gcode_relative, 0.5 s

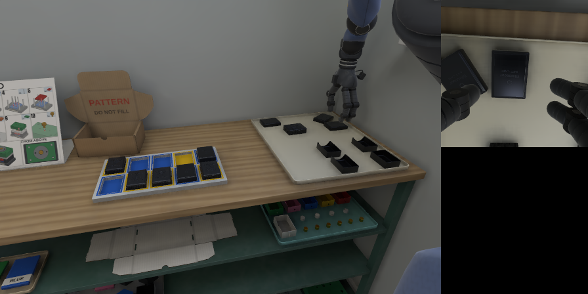R -357 -945 78, 1 0 -100, 6 100 1, 82, tips 0 -53 176, 15 52 178, -15 52 178. Base. Camera 337 -80 498, -20 -85 -49, -97 24 -2

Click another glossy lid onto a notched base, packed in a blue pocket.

G91 G1 X-14.2 Y-3.3 Z-1.5 A0.0 B0.0 C0.0 S82.8
